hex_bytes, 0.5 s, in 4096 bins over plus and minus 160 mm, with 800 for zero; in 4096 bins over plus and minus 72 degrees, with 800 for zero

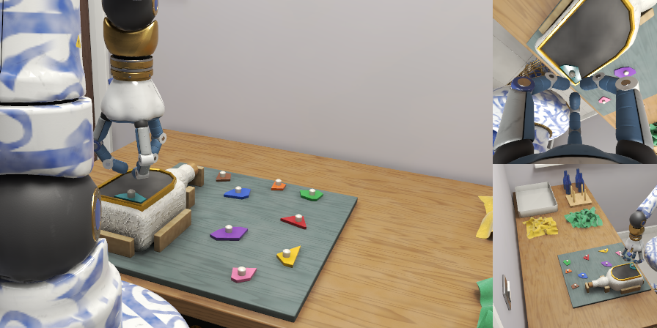R -157 323 769, -1 100 0, 100 1 -3, 18, tips 0 -17 133, 15 8 133, -15 9 133. Base. Camera 456, 2 36 93, 100 -5 0

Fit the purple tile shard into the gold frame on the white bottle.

92DC479BE8017F74A9DF6800800800800800800800800800800800800
